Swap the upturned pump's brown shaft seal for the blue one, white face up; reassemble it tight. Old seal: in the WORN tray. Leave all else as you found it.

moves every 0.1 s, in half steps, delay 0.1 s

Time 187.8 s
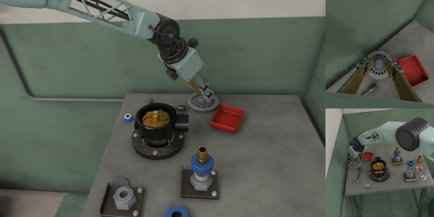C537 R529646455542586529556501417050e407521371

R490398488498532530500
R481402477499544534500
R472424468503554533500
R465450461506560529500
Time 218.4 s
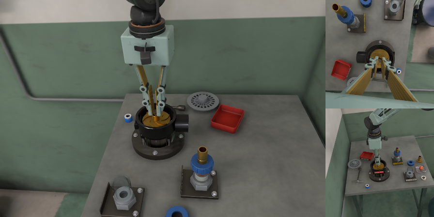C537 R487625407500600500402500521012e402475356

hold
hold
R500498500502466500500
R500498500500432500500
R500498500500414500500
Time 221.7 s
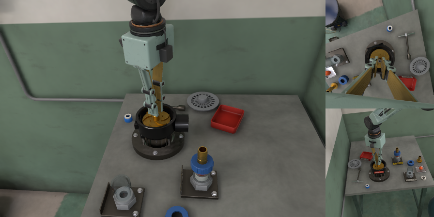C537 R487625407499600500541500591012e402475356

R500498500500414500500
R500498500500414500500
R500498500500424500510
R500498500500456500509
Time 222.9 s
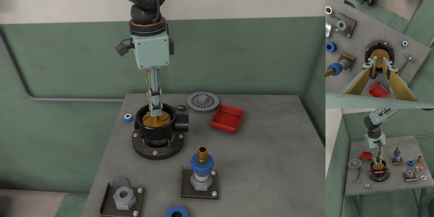C537 R487624407500600500494500600021e402475356

R500500500500586500500
R500500500500584500500
R500500500500584500500
R500500500500584500500
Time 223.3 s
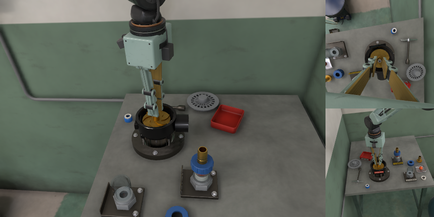C537 R487624407500600500553500585021e402475356

R500500500500584500500
R500500500500584500500
R500500500500584500500
R500500500500584500500
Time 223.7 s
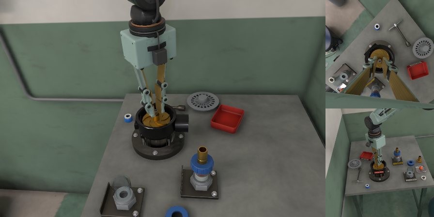C537 R487624407500600500592500539021e402475356

R500500500500584500500
R500500500500584500500
R500500500500584500500
R500500500500584500500
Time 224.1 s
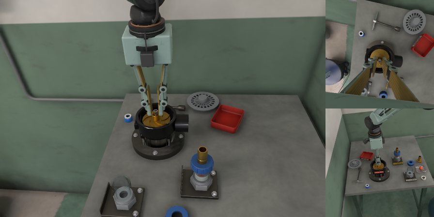C537 R487624407500600500599500487021e402475356

R500500502500584502500
R500500502500584502500
R502500500500584500500
R500500498500584500500
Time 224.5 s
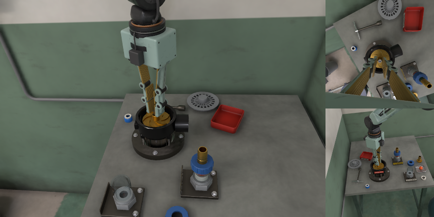C537 R487624407500600500574500433021e402475356

R500500500500584500500
R500500500500582500500
R500500500500582500500
R500500500500584500500
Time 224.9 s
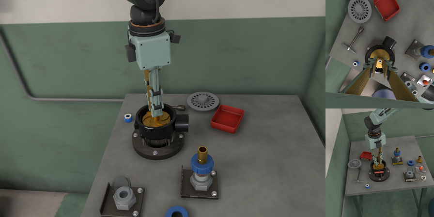C537 R487624407500600500515500401021e402475356

R500500500500584502500
R500500500500584502500
R500500500500584500500
R500500500500584500500
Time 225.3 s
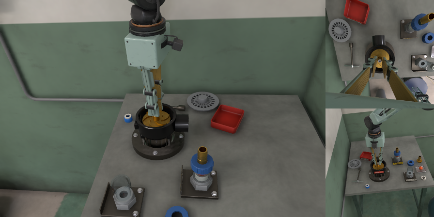C537 R487624407500600500462500407021e402475356

R500500500500560500500
R500500500500526500500
R500500500
R500500500500500500479
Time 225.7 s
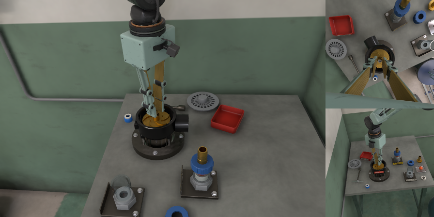C537 R487624407500600500433500426021e402475356

hold
R500500500
hold
hold
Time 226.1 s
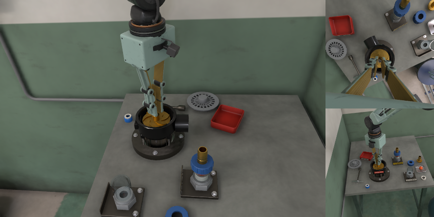C537 R487624407500600500433500426012e402475356

hold
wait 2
R500500500500466500500
R500498500500432500500
R500498500500416500500
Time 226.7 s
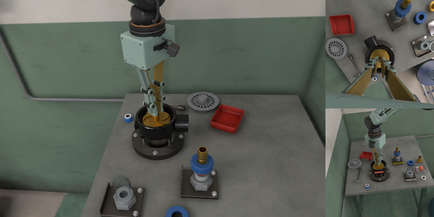C537 R487624407500600500446500416012e402475356

R500498500500416500500
R500498500500416500500
R500498500500416500500
R500498500500416498500
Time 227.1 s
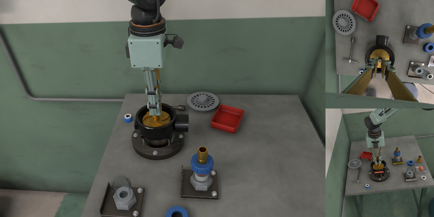C537 R487624407499600500503500400012e402475356

R500498500500416498500
R500498500500416500500
R500498500500416500500
R500498500500416500500
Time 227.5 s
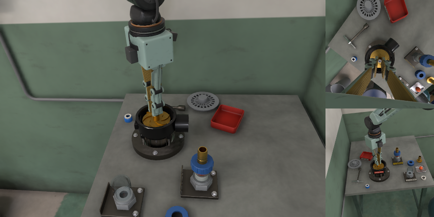C537 R487624407500600500560500420012e402475356

R500498500500416500500
R500496500500416500500
R500496500500416500500
R500496500500416500500
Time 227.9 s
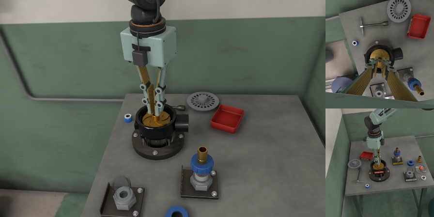C537 R487624407500600500595500469012e402475356

R500496500500416500500
R500496500500416498500
R500496500500416500500
R500496500500416500500
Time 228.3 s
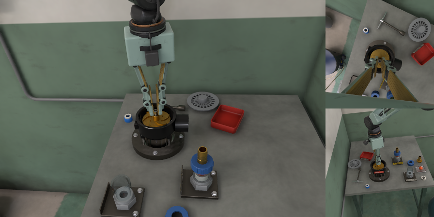C537 R487624407500600500596500529012e402475356

R500496500500416500500
R500496500502418498500
R500496500502416500500
R500496500500416500500
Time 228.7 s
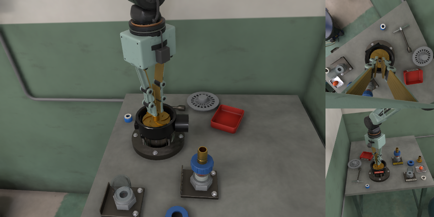C537 R487624407500600500562500578012e402475356

R500494500500416500500
R500494500500416498500
R500494500500416500500
R500494500500416500500
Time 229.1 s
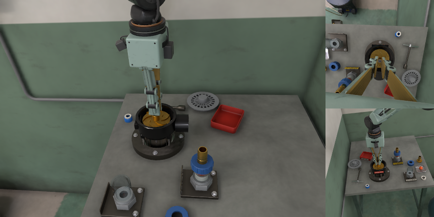C537 R487624407500600500514500599012e402475356

R500498500500434500500
R500502500500466500500
R500502500
hold
